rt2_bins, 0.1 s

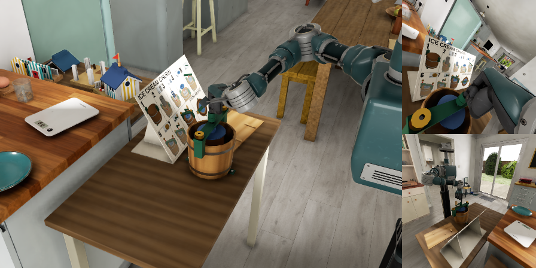R 552 -211 238, 30 -27 -91, 63 -66 40, 0, tips 21 44 80, 18 44 123, 6 44 75, -10 40 66, -22 39 60. Base. Camera 136 805 890, 34 -75 -56, -91 -42 2

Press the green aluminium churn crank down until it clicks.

0 129 128 135 128 128 128 255 128 128 128 128 128 128 128 128 128 128 128 128 128 128 128 128 128 128
